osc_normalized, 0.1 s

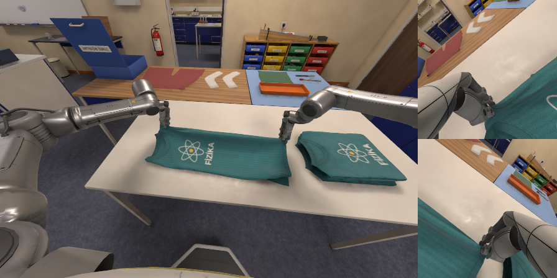R 654 -311 889, -22 2 -97, 97 -5 -22, 0, tips 17 43 134, 26 54 136, 4 54 135, -11 51 132. L 686 296 889, -22 2 -97, -97 5 23, 0, tips 17 -40 134, 26 -54 136, 7 -55 137, -11 -52 132. Base. Head 6 46. Camera 136 8 1381, 69 7 -72, 10 -100 0

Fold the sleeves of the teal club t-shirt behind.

[0.042, -0.001, -0.034, 0.000, 0.000, 0.000, 1.00, 0.000, 0.000, 0.000, 0.000, 0.000, 0.000, 0.000, 0.000, 0.000, 0.000, 0.000, 0.000, 0.040, -0.002, -0.034, 0.000, 0.000, 0.000, 1.00, 0.000, 0.000, 0.000, 0.000, 0.000, 0.000, 0.000, 0.000, 0.000, 0.000, 0.000, 0.000, 0.000, 0.000, 0.000, 0.000, 0.000]
